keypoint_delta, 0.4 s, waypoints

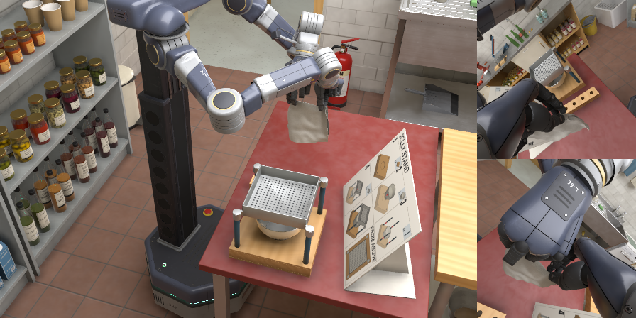R 252 910 1349, 1 100 0, 31 0 95, 0, tips 15 39 125, 24 50 126, 6 51 125, -10 43 56, -22 42 51. L 167 911 1379, 0 100 1, 31 -1 95, 0, tips 14 -36 125, 25 -48 125, 6 -51 126, -10 -43 56, -22 -42 51. Base. Camera 1205, 0 64 77, 100 0 0

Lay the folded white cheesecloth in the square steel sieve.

R458462361498499500498499500t501514495i498493497m500496498r500500500l501499500 L457461361499500499499500499t502485495i497507497m500507496r500500500l501501500
